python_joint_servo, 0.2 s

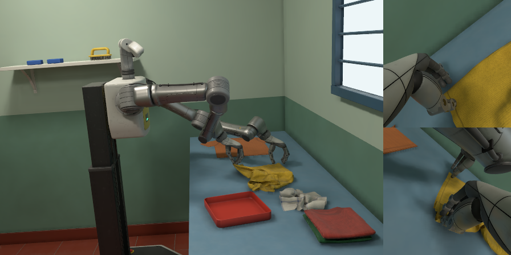R joints 92 30 -123 117 29 -64 132, 566 -1 853, 1 0 -100, 100 7 1, 0, tips 18 47 132, 26 61 136, 7 59 134, -12 55 131. L joints 55 12 -52 59 20 -64 56, 805 31 829, 1 0 -100, -100 0 -1, 35, tips 14 -25 134, 25 -76 135, 6 -77 135, -12 -77 131. Torso joints 750. Base. Camera 362 -1894 1482, 0 98 -22, 100 -1 -7
right.servo_j([1.607, 0.522, -2.142, 2.037, 0.498, -1.116, 2.312])
right.gripper.move(0.000)
right.move_thumb(0.018, 0.047, 0.132)
right.move_index(0.026, 0.061, 0.136)
right.move_middle(0.007, 0.059, 0.134)
right.move_ring(-0.012, 0.055, 0.131)
left.servo_j([0.963, 0.211, -0.913, 1.037, 0.347, -1.112, 0.979])
left.gripper.move(0.035)
left.move_thumb(0.014, -0.025, 0.134)
left.move_index(0.025, -0.076, 0.135)
left.move_middle(0.006, -0.077, 0.135)
left.move_ring(-0.012, -0.077, 0.131)
torso.move(0.750)
base.move(0.000, 0.000, 0.000)

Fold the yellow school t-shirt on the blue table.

right.move_thumb(0.018, 0.057, 0.128)
right.move_index(0.023, 0.050, 0.132)
right.move_middle(0.007, 0.058, 0.134)
left.servo_j([0.950, 0.210, -0.916, 1.029, 0.339, -1.096, 0.981])
left.move_thumb(0.015, -0.025, 0.134)
